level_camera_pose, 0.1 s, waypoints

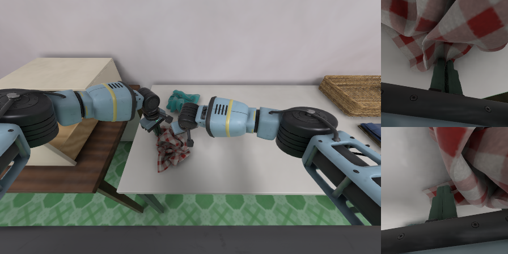R -40 518 408, -18 91 39, -90 0 -43, 0. L -163 531 409, 0 100 0, -60 0 -80, 3. Base. Head 0 50. Camera 545, 0 77 64, 100 0 0
R490630352482591539410500457000 L459633352500600500440500420003 B500500500 E500500

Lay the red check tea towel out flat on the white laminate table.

R490629355482594528416500446033 L459633352499600501440500420005 E499500
